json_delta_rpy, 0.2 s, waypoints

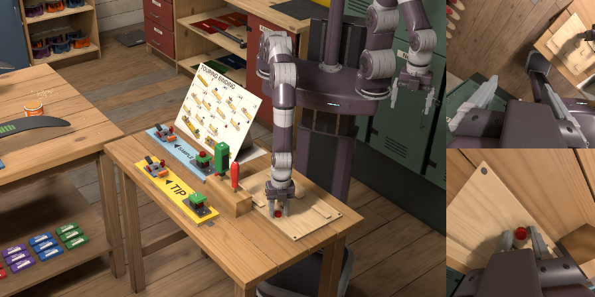R 434 -22 19, 0 0 -100, 49 -87 0, 41. L 249 335 428, 0 0 -100, 0 -100 0, 94. Base. Camera 2002 431 1346, -77 -33 -55, -39 92 0

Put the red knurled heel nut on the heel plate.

{"right": {"position": {"x": 0.3, "y": -0.3, "z": -0.8}, "rotation": {"roll": -0.1, "pitch": 0.1, "yaw": 0.0}, "grip": 0.01}, "left": {"position": {"x": 0.2, "y": 0.1, "z": -0.1}, "rotation": {"roll": 0.1, "pitch": -0.1, "yaw": 0.0}}, "base": {"forward": 0.1, "left": 0.0, "turn_left": 0.0}}
